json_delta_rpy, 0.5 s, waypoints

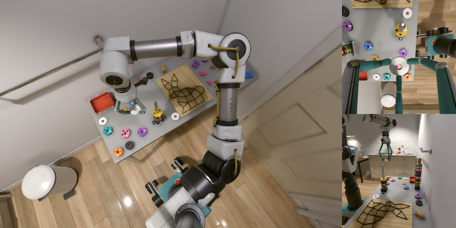R 487 -97 1042, 0 1 -100, -78 62 0, 44, tips 0 -28 198, 25 15 198, -25 14 198. Camera 162 -41 1722, 27 -23 -93, -64 -77 0

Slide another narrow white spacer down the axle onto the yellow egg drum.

{"arm": {"position": {"x": -22.7, "y": -97.7, "z": 7.1}, "rotation": {"roll": -0.3, "pitch": 0.1, "yaw": 3.6}, "grip": 0.17, "thumb": {"thumb_x": 0.0, "thumb_y": 15.3, "thumb_z": -3.4}, "index": {"index_x": -22.8, "index_y": -11.5, "index_z": -7.0}, "middle": {"middle_x": 22.0, "middle_y": -11.2, "middle_z": -7.0}}}
